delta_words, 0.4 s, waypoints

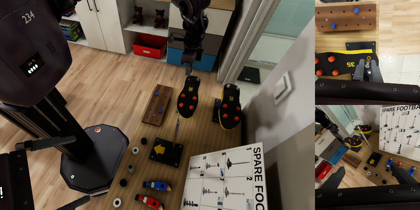R -164 334 85, 68 56 48, 35 32 -88, 110. L 140 483 535, 6 100 -1, 43 -1 90, 14. Base. Camera 669, 0 81 59, 100 0 0

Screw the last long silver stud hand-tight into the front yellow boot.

R left 1 L right 8 down 6 away 2 ccw 8 tipleft 3 close 6 B500500500
